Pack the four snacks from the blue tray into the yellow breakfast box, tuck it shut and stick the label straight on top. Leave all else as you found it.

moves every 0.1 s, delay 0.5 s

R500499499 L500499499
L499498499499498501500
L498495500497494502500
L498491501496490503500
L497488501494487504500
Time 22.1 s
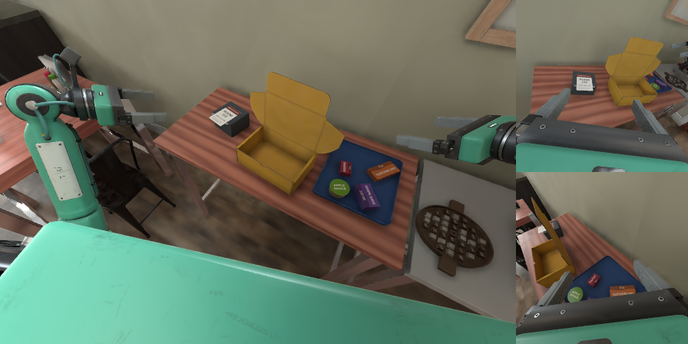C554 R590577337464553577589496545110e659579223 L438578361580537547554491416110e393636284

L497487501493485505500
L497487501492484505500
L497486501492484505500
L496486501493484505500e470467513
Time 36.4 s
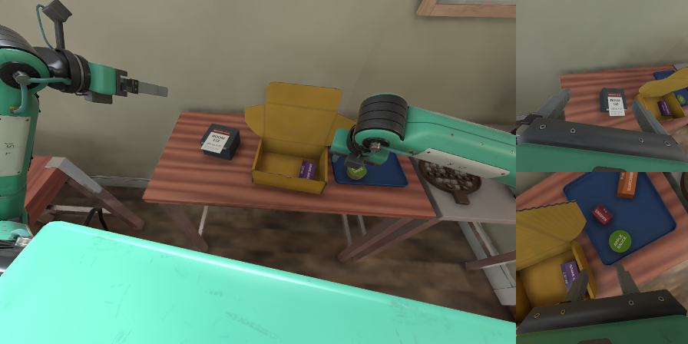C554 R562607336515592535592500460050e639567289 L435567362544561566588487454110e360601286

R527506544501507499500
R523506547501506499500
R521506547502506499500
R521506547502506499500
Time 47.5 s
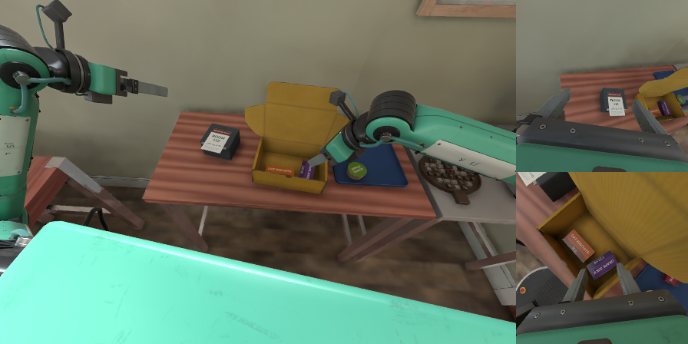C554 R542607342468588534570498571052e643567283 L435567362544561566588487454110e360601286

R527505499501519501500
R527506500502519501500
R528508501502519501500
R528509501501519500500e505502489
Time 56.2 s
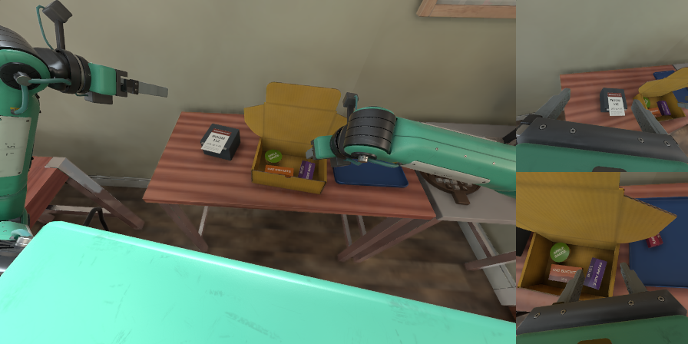C554 R547606344492585553599500515064e639571288 L435568362544561566588487454110e360602286

R528512539
R521509533
R513505521501500500500
R505501509
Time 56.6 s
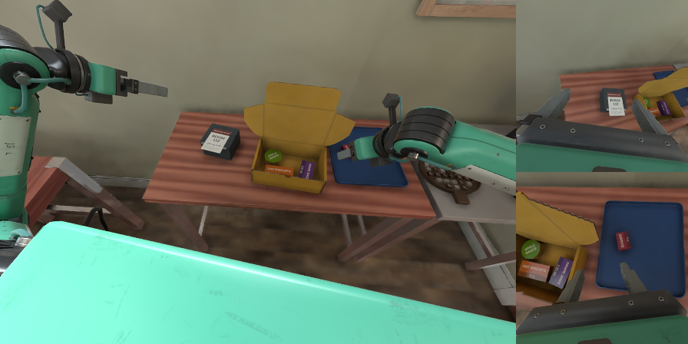C554 R569608347489584552598500521064e652567268 L435567362544561566588487454110e360601287

hold
hold
hold
R500509502500500500514
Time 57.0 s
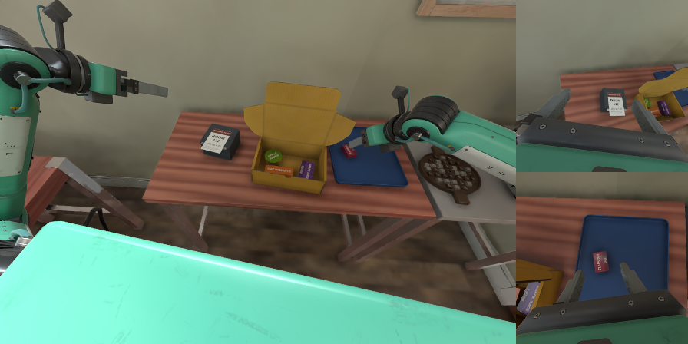C554 R581613363489585552598500521064e652569267 L435568362544561566588487454110e360601286

R499519505
R499527507e495510506
R498529506e495509506
R499526503
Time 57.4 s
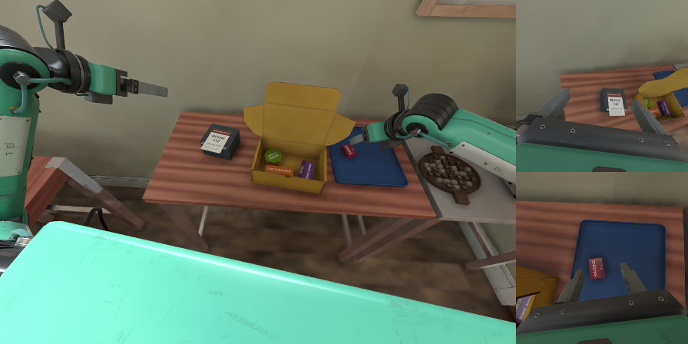C554 R583614366489584553598500521064e652570268 L435567362544561566588487454110e360601286

R500520500
R500510499
R500503499
hold
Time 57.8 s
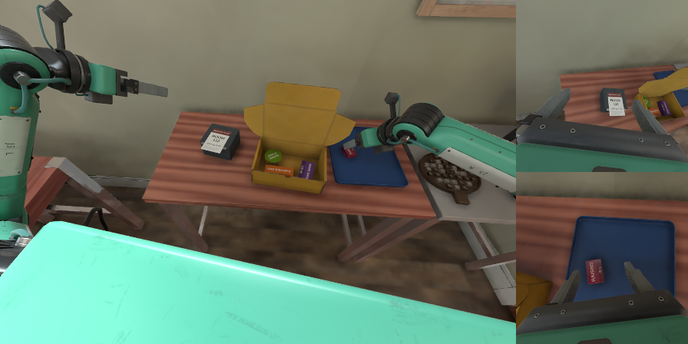C554 R582623368489584552598500522078e651572269 L435568362544561566588487454110e360601286

hold
R500499500500500500495
hold
hold
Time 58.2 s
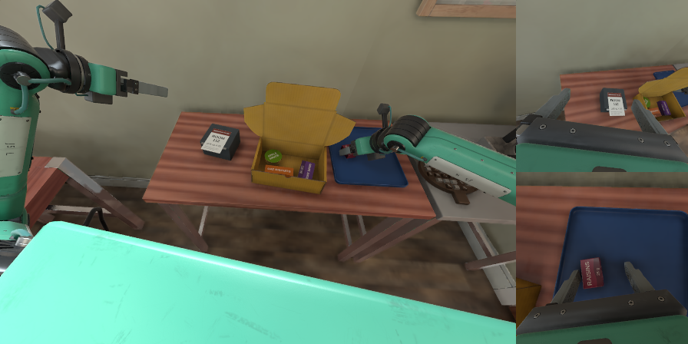C554 R582630369489584553598500521078e649576270 L435568362544561566588487454110e360601286

R500499499500500500495
hold
R500499499500500500495
hold
R500499499500500500495
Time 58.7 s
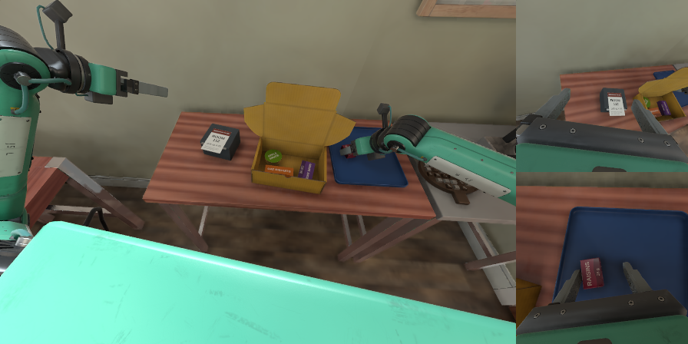C554 R582630369488584552598500521073e649576270 L435568362544561566588487454110e360601286

hold
R500499499501500500495
hold
R500500499500500500495
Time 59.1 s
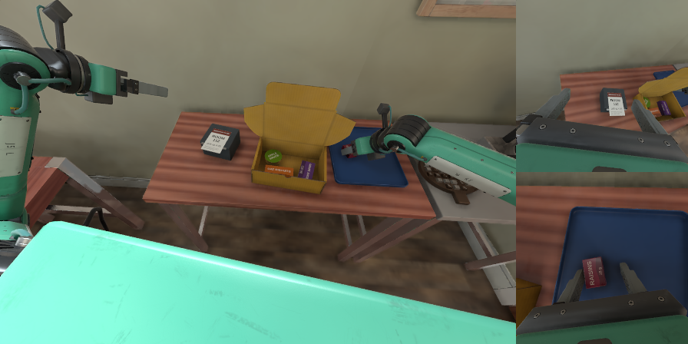C554 R582630369488585552598500522063e649576270 L435568362544561566588487454110e360601286

hold
R500499500500500500495
hold
R501499500500500500495
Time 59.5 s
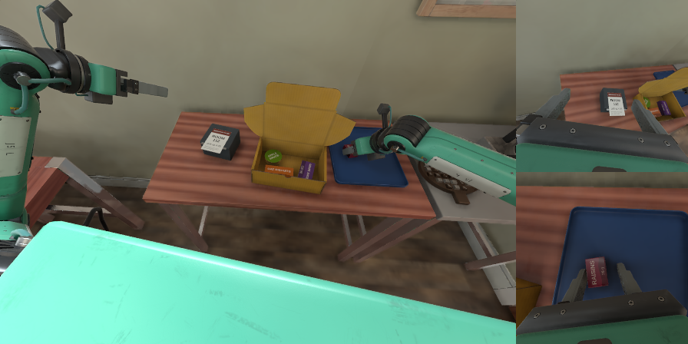C554 R582630369488584553598500522053e650576270 L435568362544561566588487454110e360601286

hold
R500499499500500500495
hold
R500499499500500500495
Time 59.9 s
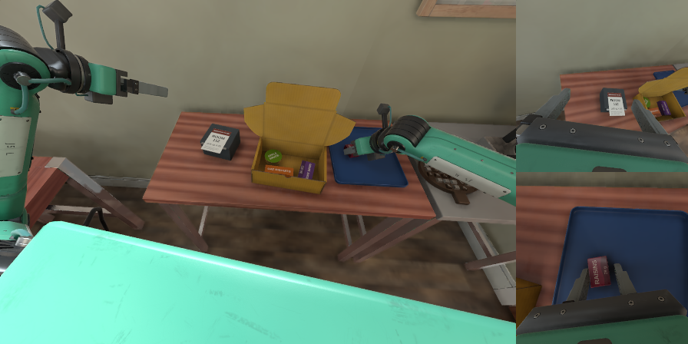C554 R582630369488584553598500522043e649576270 L435568362544561566588487454110e360601286

hold
R500499499500500500495
R500493499
R500480499
